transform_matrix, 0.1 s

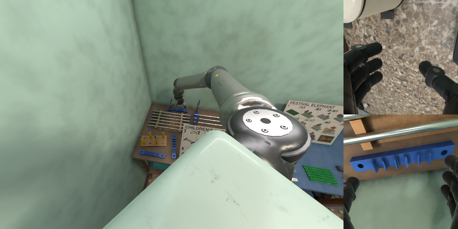R 592 -552 858, 19 -22 -96, 82 57 3, 116, tips 0 -68 145, 23 65 147, 0 65 147, -23 66 147. L -193 316 524, -32 25 -91, 50 -77 -39, 50, tips 0 34 145, 23 -33 147, 0 -33 147, -23 -33 147. Base. Head -41 52. Camera 109 -52 1614, 46 -41 -78, -66 -75 0
right matrix: -0.537 0.822 0.190 0.592 0.792 0.569 -0.222 -0.552 -0.291 0.031 -0.956 0.858; gripper: 0.116; thumb: 0.000 -0.068 0.145; index: 0.023 0.065 0.147; middle: 0.000 0.065 0.147; ring: -0.023 0.066 0.147
left matrix: 0.803 0.500 -0.324 -0.193 0.583 -0.772 0.255 0.316 -0.123 -0.393 -0.911 0.524; gripper: 0.050; thumb: 0.000 0.034 0.145; index: 0.023 -0.033 0.147; middle: 0.000 -0.033 0.147; ring: -0.023 -0.033 0.147
base: 0.000 0.000 0.000
head: -0.722 0.901

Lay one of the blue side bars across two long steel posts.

right matrix: -0.541 0.819 0.190 0.592 0.790 0.572 -0.221 -0.553 -0.290 0.031 -0.957 0.854; index: 0.023 0.066 0.147; middle: 0.000 0.066 0.147
left matrix: 0.803 0.500 -0.324 -0.193 0.583 -0.772 0.253 0.316 -0.124 -0.392 -0.911 0.524; thumb: 0.000 0.035 0.145
head: -0.721 0.900
